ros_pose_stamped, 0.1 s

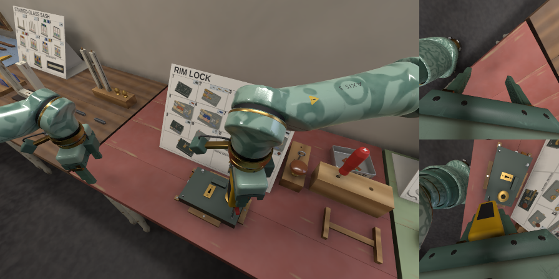R 359 -64 183, 0 0 -100, 100 3 0, 42. L 478 333 96, 0 0 -100, 98 17 0, 76. Base. Head 0 48. Camera 164 0 565, 67 0 -74, 0 -100 0
right_pose: {position: {x: 0.3593, y: -0.0638, z: 0.1832}, orientation: {x: -0.696, y: -0.719, z: -0.001, w: 0.001}}
right_gripper: {position: 0.0419}
left_pose: {position: {x: 0.4784, y: 0.3330, z: 0.0956}, orientation: {x: -0.643, y: -0.766, z: -0.002, w: 0.001}}
left_gripper: {position: 0.0760}
base: {forward: 0.0000, left: 0.0000, turn_left: 0.000}
head: {pan: 0.000, tilt: 0.838}

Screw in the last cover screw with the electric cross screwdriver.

right_pose: {position: {x: 0.3587, y: -0.0642, z: 0.1872}, orientation: {x: -0.694, y: -0.720, z: -0.001, w: 0.000}}
right_gripper: {position: 0.0015}
left_pose: {position: {x: 0.4782, y: 0.3331, z: 0.0959}, orientation: {x: -0.642, y: -0.766, z: -0.002, w: 0.001}}
base: {forward: 0.0000, left: -0.0002, turn_left: 0.000}
